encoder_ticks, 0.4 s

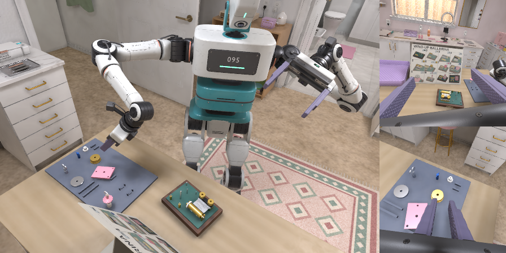R joints 103 56 -116 102 -107 107 147, 418 -462 903, -15 -61 -77, -97 23 1, 26. L joints 50 57 -12 139 -105 68 44, 450 132 1192, 72 -63 -30, -56 -77 29, 128. Torso joints 332. Base. Camera 1086 -131 1562, -78 -2 -62, -7 100 6
3216,2685,726,3209,832,3264,3717,26,2616,2698,1911,3634,852,2821,2552,128,332,0,0,2048

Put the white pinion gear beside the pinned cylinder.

3214,2794,668,3233,701,3278,3665,26,2616,2698,1911,3634,852,2821,2553,128,332,0,0,2048
